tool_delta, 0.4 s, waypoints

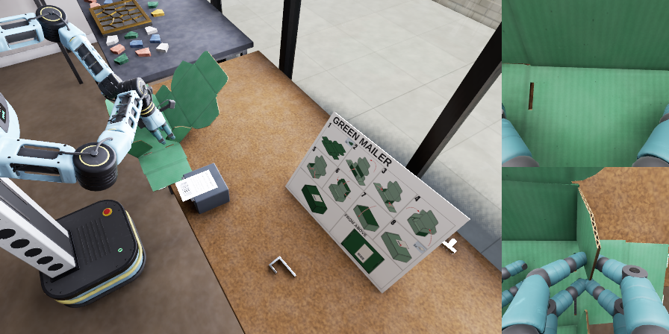R -309 792 748, 25 97 1, 48 -12 -87, 0, tips 20 -4 128, 19 8 131, -19 4 130, -19 -5 130. L -405 845 906, 37 90 21, 49 1 -87, 112, tips 18 95 113, 19 -94 113, -19 -94 113, -19 96 112. Base. Camera 1629, 0 79 61, 100 1 0

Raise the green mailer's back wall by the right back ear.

R471497523498498500500t499519490i500464472m500466473r500534473 L496499512500502497500t500499500i500499500m500512509r500485511 B500500500
